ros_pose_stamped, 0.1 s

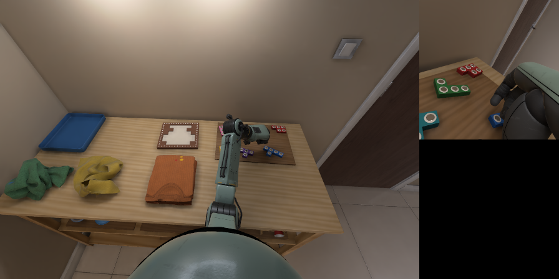R 742 -190 66, 26 -14 -96, 30 -93 21, 40, tips 19 15 141, 19 97 142, 8 52 90, -13 48 80. Base. Camera 108 6 766, 66 5 -75, 8 -100 0
pose: {position: {x: 0.7417, y: -0.1898, z: 0.0655}, orientation: {x: 0.976, y: 0.163, z: 0.116, w: 0.089}}
gripper: {position: 0.0403}
thumb: {thumb_x: 0.0193, thumb_y: 0.0152, thumb_z: 0.1411}
index: {index_x: 0.0193, index_y: 0.0967, index_z: 0.1422}
middle: {middle_x: 0.0079, middle_y: 0.0525, middle_z: 0.0901}
ring: {ring_x: -0.0134, ring_y: 0.0482, ring_z: 0.0799}
base: {forward: 0.0000, left: 0.0000, turn_left: 0.000}

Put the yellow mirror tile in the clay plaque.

pose: {position: {x: 0.7490, y: -0.1625, z: 0.0654}, orientation: {x: 0.943, y: 0.293, z: 0.111, w: 0.115}}
thumb: {thumb_x: 0.0194, thumb_y: 0.0151, thumb_z: 0.1411}
index: {index_x: 0.0197, index_y: 0.0959, index_z: 0.1415}
ring: {ring_x: -0.0129, ring_y: 0.0482, ring_z: 0.0795}
